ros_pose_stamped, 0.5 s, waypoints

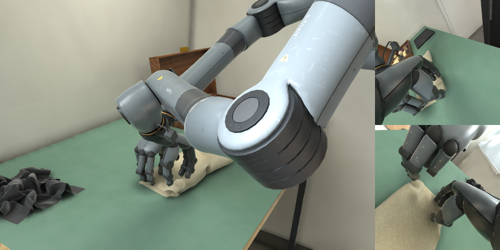R 503 123 798, -1 -6 -100, 2 100 -6, 31, tips 17 25 123, 26 75 125, 6 69 124, -13 40 61. L 407 166 845, -1 0 -100, 16 99 -1, 36, tips 16 -20 124, 26 -73 124, 6 -73 125, -13 -40 67. Base. Camera 42 745 1224, 48 -81 -34, -85 -52 4
right_pose: {position: {x: 0.5030, y: 0.1231, z: 0.7982}, orientation: {x: -0.008, y: -1.000, z: 0.029, w: 0.005}}
right_gripper: {position: 0.0306}
right_thumb: {thumb_x: 0.0169, thumb_y: 0.0246, thumb_z: 0.1231}
right_index: {index_x: 0.0261, index_y: 0.0746, index_z: 0.1248}
right_middle: {middle_x: 0.0056, middle_y: 0.0687, middle_z: 0.1242}
right_ring: {ring_x: -0.0132, ring_y: 0.0401, ring_z: 0.0614}
left_pose: {position: {x: 0.4065, y: 0.1659, z: 0.8448}, orientation: {x: -0.078, y: -0.997, z: 0.003, w: 0.006}}
left_gripper: {position: 0.0362}
left_thumb: {thumb_x: 0.0165, thumb_y: -0.0204, thumb_z: 0.1237}
left_index: {index_x: 0.0259, index_y: -0.0731, index_z: 0.1245}
left_middle: {middle_x: 0.0056, middle_y: -0.0731, middle_z: 0.1250}
left_ring: {ring_x: -0.0131, ring_y: -0.0402, ring_z: 0.0667}
base: {forward: 0.0000, left: 0.0000, turn_left: 0.000}

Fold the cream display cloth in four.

right_pose: {position: {x: 0.5028, y: 0.1192, z: 0.7932}, orientation: {x: -0.009, y: -1.000, z: 0.011, w: 0.010}}
right_thumb: {thumb_x: 0.0169, thumb_y: 0.0245, thumb_z: 0.1230}
right_index: {index_x: 0.0262, index_y: 0.0714, index_z: 0.1246}
right_middle: {middle_x: 0.0056, middle_y: 0.0684, middle_z: 0.1242}
right_ring: {ring_x: -0.0132, ring_y: 0.0408, ring_z: 0.0642}
left_pose: {position: {x: 0.4064, y: 0.1661, z: 0.8445}, orientation: {x: -0.078, y: -0.997, z: 0.002, w: 0.006}}
left_thumb: {thumb_x: 0.0166, thumb_y: -0.0203, thumb_z: 0.1237}
left_index: {index_x: 0.0260, index_y: -0.0732, index_z: 0.1245}
left_middle: {middle_x: 0.0056, middle_y: -0.0732, middle_z: 0.1250}
left_ring: {ring_x: -0.0133, ring_y: -0.0403, ring_z: 0.0671}
